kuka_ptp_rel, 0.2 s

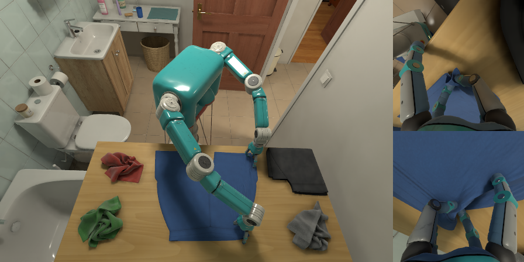R joints 74 50 -90 36 105 -72 -28, 592 -477 854, 2 -3 -100, 88 47 0, 0, tips 0 -12 120, 77 0 121, 0 2 123, -75 0 122. L joints 94 -2 -100 43 -71 64 88, 500 -89 851, 4 -8 -100, 88 48 0, 0, tips 0 -1 120, 79 0 120, 0 -15 121, -76 0 121. Torso joints 450. Base. Camera 432 -741 1881, -25 51 -82, 87 49 4

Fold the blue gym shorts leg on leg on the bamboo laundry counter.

R: PTP_REL {A1 -0.01, A2 -0.08, A3 0.01, A4 -0.15, A5 0.02, A6 -0.03, A7 -0.08}
R: GRIP(0.0)
L: PTP_REL {A1 -0.07, A2 -0.10, A3 0.00, A4 -0.20, A5 0.00, A6 0.01, A7 -0.11}
